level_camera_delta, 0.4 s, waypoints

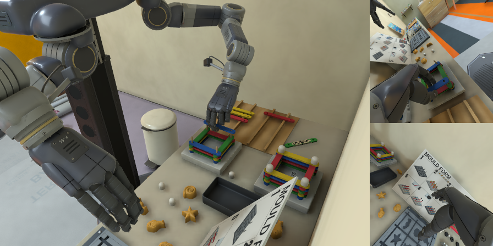R -153 344 279, 0 100 0, 90 0 -43, 96, tips 15 -12 123, 21 106 124, 4 106 125, -13 107 122, -28 104 102. L 71 524 712, 0 100 0, 58 0 81, 14, tips 15 -33 125, 23 -61 125, 6 -62 125, -10 -40 65, -21 -39 58. Base. Camera 1397, -4 58 81, 100 7 0

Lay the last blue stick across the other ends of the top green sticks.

R500500500500500500500 L499502501500500500497t500498499i501500500m500501500r500500500l501500501 B500500500
